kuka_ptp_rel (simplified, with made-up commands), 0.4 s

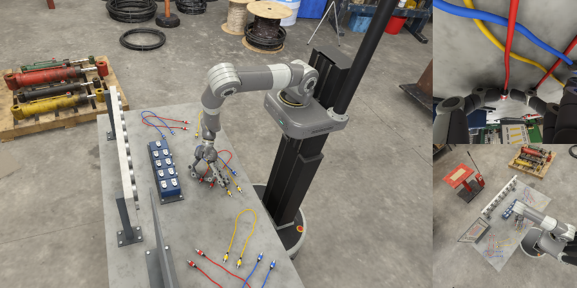R joints -11 73 -27 121 99 73 88, 476 7 847, 29 46 -84, -71 69 13, 16, tips 0 -20 156, 30 122 159, 0 19 160, -30 122 159. Torso joints 970. Base. Camera 836 868 1989, -32 -65 -69, -93 37 8

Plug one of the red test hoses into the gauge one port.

PTP_REL {A1 -0.11, A2 0.01, A3 0.04, A4 -0.09, A5 0.11, A6 -0.10, A7 0.14}
GRIP(8.4)
SET_thumb({thumb_x 0.0, thumb_y 4.5, thumb_z 0.3})
SET_middle({middle_x 0.0, middle_y -4.7, middle_z -0.3})
